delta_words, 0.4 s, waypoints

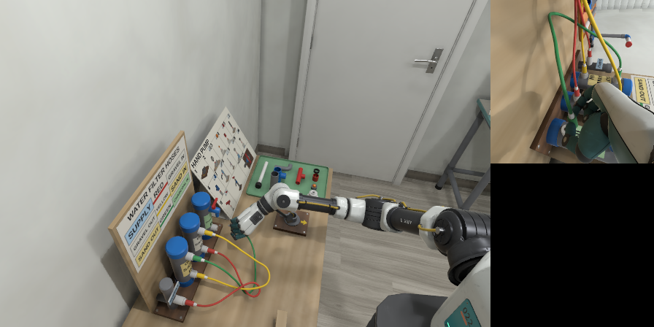R -50 920 668, -71 64 29, -38 1 -93, 3, tips 18 34 106, 19 58 109, 7 45 63, -10 43 56, -22 42 51. Base. Camera 1001, 0 67 74, 100 1 0

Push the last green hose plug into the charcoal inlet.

R up 8 near 1 tipnear 1 ccw 7 close 3t501511495i502489493m500500500r500500500l501499500 B500500500
